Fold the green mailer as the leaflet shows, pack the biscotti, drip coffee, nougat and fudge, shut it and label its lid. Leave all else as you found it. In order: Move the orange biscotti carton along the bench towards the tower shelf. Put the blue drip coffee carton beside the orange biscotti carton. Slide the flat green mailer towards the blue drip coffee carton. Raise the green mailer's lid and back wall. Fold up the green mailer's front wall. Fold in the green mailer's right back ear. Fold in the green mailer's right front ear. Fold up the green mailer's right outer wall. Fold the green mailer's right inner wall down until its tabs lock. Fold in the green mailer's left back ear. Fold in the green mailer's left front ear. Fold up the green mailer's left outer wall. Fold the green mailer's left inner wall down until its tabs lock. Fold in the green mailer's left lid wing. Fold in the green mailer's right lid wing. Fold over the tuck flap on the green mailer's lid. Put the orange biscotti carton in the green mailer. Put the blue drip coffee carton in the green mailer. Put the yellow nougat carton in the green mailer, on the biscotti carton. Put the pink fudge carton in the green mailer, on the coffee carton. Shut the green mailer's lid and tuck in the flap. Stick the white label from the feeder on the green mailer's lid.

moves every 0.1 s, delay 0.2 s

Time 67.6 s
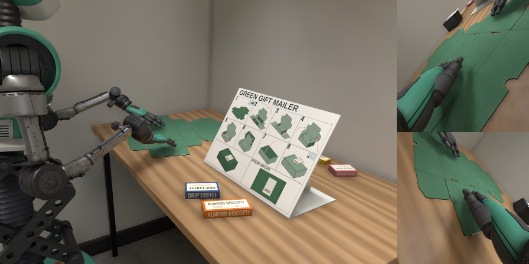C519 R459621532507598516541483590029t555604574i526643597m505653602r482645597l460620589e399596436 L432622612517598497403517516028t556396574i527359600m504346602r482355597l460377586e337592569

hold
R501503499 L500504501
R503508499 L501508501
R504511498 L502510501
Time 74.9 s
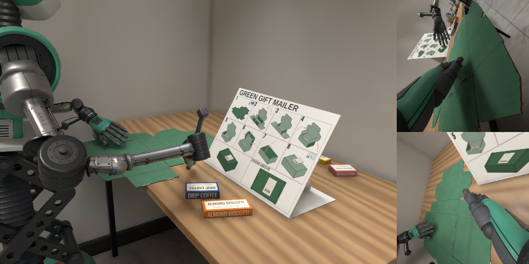C519 R480591491422513562558553562028t555604574i526641600m504653602r482645597l460621588e429569405 L409622567548586517435522573028t556396574i526359600m505347602r483356598l460377585e291583558

R510498513502513529500e499505504 L500508500503501495500i501497496
R510499513502514528500 L501507500506500492500i501495494
R510499513502513528500 L501506500508500488500t502502502i502495494e492499485
R510498513502513529500 L502504500510499486500i502496495
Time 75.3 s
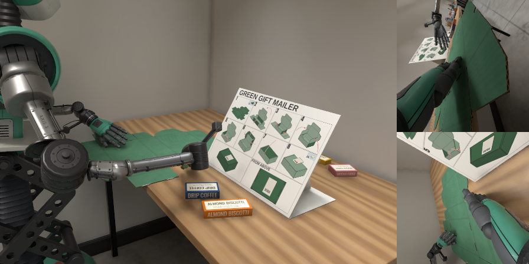C519 R484589496436482575544572554028t555604574i526641600m504653602r482645597l460621588e428572407 L409624568554583518439523576025t553394572i525361602m505347602r483356598l460377585e291583559

R509499514503511527500 L502503501510499487500i502497495
R501503518508499518500 L502503501508499492500t505504504i503498496
R493507524514487507500 Lt506504504i503498496
R485506534514480498500 L501504501t506504505i503499496
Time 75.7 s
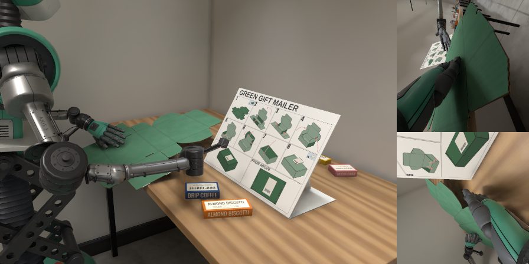C519 R488587501459461583524583551028t555604574i526641600m504653602r482645597l460621588e427574408 L410624569566571524443526578027t552394572i525357598m505347602r483356598l460377586e288582554

R480505540510478493500 Lt506505505i504499496
R478503543507478490500 Lt507505505i503501498
R479503540506480489500 L500504501502499501500t504504504i503499497
R485502526506485489500 L499507500497498505500t505504504i502501500
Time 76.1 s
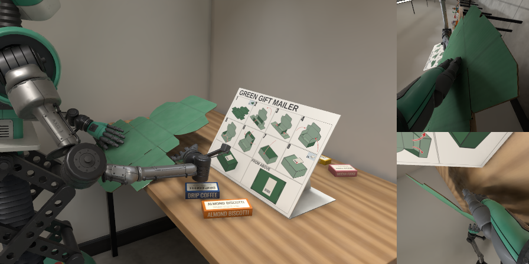C519 R482589514446445564505574567028t555604574i526641600m504653602r482645597l460621588e433580426 L410624569569567526444527579029t553394573i526355594m504347602r483356598l460377586e287582553

R493503510505490489500 L498510499492498510500t507505504
R498504499505493489500 L497511497489498513500i500502503
R499504497505493489500 L497512496488498514500t507506504i499501503m501502502
R498504498506493489500 L497512496488498515500t508506504i499502504m501502503
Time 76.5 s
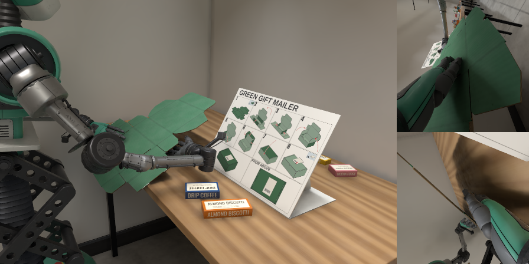C519 R475590524426450545500567574028t555604574i526641600m504653602r482645597l460621588e439578441 L410625568565573522442529576030t553395575i529355592m504345600r483356598l460377586e288582554

R497503499506493489500 L496512496488498515500t508505503i499502504
R497503499506493489500 L496512496488497516500t507504501i499502504
R498502498506493489500 L495512495489497516500t505502500
R498502499506492489500 L495513495490498517500t504502500r500501502
